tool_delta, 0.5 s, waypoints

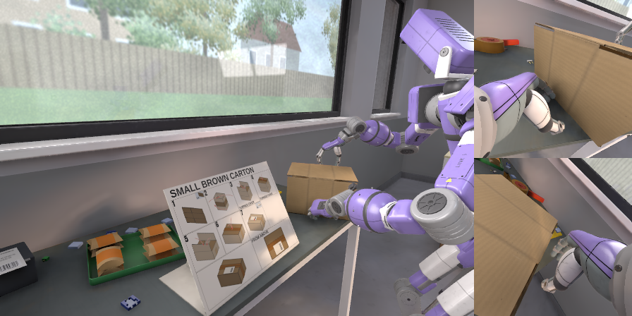R 456 304 1257, 1 100 5, -96 -1 29, 55, tips 15 11 124, 21 82 125, 4 82 126, -12 82 122. L 363 443 971, 45 70 56, 78 0 -63, 55, tips 15 -12 124, 21 -82 125, 4 -82 126, -12 -83 122. Base. Camera 477, 0 22 98, 100 -2 0

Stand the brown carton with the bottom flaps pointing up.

R490520549483560498501t500500500i500500500r500500500 L519497475499497500499t500500500i500501500m500500500r500500500 B500500500
